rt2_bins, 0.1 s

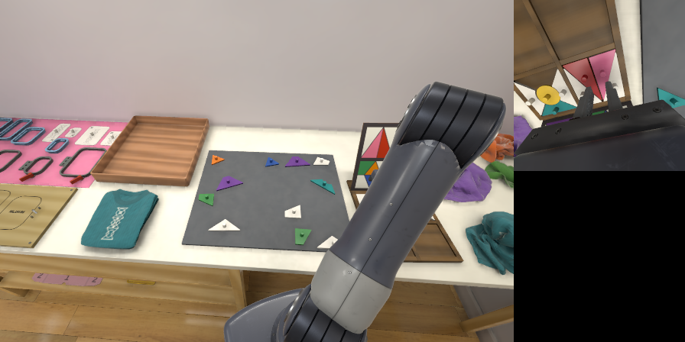R 351 -393 61, 0 -1 -100, 29 96 -1, 25. Base. Camera 17 130 690, 66 -19 -73, -28 -96 0

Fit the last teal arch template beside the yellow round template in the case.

0 140 143 128 128 128 128 198 128 128 128
